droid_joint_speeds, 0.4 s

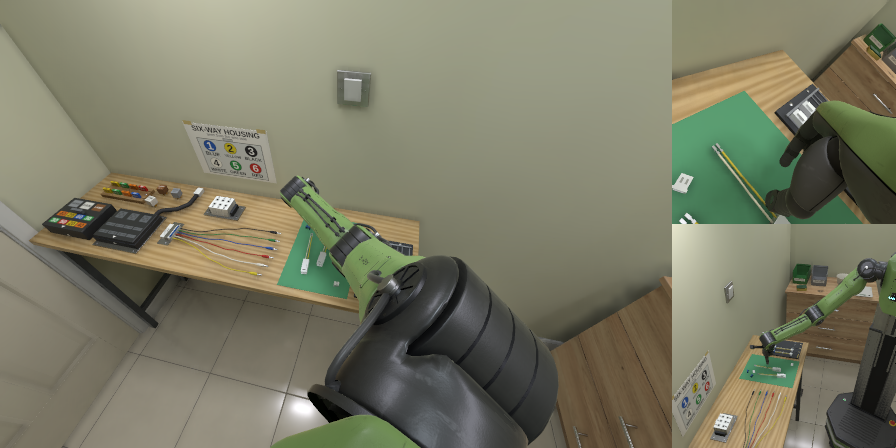R joints 31 32 49 -102 118, 436 -525 856, 4 8 -100, -77 -63 -8, 17, tips 15 24 125, 15 69 125, 6 44 74, -10 40 66. Torso joints 801. Head -55 48. Camera 95 -65 1555, 38 -55 -74, -82 -57 0

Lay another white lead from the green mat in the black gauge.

[0.33, -0.11, -0.44, -0.29, 0.40, 0.82, 0.000, 0.000, 0.000, 0.000, 0.000, 0.000, 0.000, 0.000, 0.000, 0.000, 0.000, 0.000, 0.000, 0.00, 0.00]
